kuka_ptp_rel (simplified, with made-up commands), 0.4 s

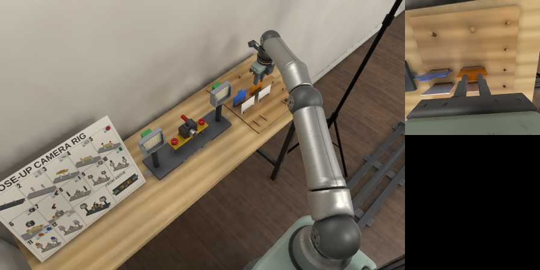R joints 38 71 7 34 -5 72 -33, 647 -428 84, 7 0 -100, -2 -100 0, 23. Torso joints 576. Base. Camera 88 425 1060, 42 -39 -82, -67 -74 1

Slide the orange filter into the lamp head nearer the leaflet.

PTP_REL {A1 0.03, A2 -2.53, A3 0.00, A4 -0.45, A5 0.16, A6 2.97, A7 -0.01}
GRIP(15.0)
